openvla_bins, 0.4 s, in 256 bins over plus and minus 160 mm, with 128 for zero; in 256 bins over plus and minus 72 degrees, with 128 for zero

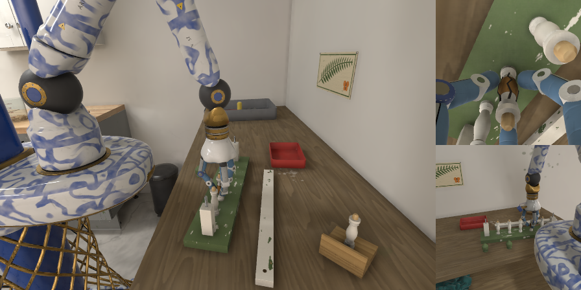R 7 116 595, 5 93 37, 97 4 -24, 22, tips 0 -19 146, 17 10 147, -17 10 147. Base. Camera 391, -6 -92 -38

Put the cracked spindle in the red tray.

128 128 128 128 128 128 2 128 133 126 121 125 125 135 124 125 128 128 128
